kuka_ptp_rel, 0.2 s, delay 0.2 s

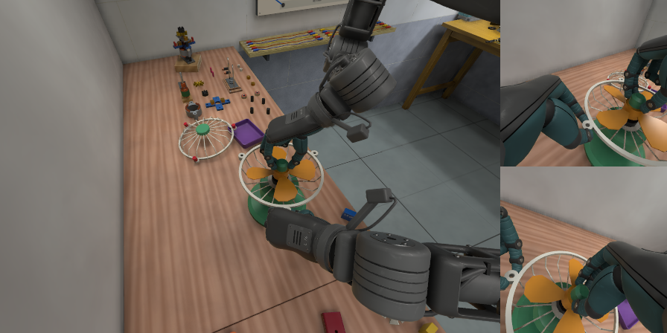R joints 7 1 -53 110 -32 -105 72, 392 2 173, 0 0 -100, 87 -50 0, 21, tips 15 27 125, 24 63 126, 7 63 126, -10 40 66. L joints 1 32 -21 104 71 -57 -1, 427 105 146, -31 -57 -76, -88 48 0, 3, tips 14 -34 124, 16 -60 125, 7 -44 67, -10 -41 59. Torso joints 484. Base. Camera 568 296 560, -21 -61 -76, -94 34 -1

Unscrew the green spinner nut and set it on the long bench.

R: PTP_REL {A1 2.14, A2 9.34, A3 -0.43, A4 5.31, A5 14.20, A6 11.63, A7 -14.74}
R: GRIP(2.9)
R: SET_thumb({thumb_x -0.8, thumb_y 2.2, thumb_z -1.4})
R: SET_index({index_x -0.4, index_y -0.8, index_z -1.0})
R: SET_ring({ring_x 0.0, ring_y 0.0, ring_z -1.6})
L: PTP_REL {A1 -0.01, A2 -0.02, A3 0.00, A4 -0.14, A5 0.05, A6 0.05, A7 -0.16}
L: GRIP(0.0)
L: SET_middle({middle_x 0.1, middle_y -0.1, middle_z -2.3})
L: SET_ring({ring_x 0.0, ring_y -0.8, ring_z -1.5})
SET_torso({t1 0.9})
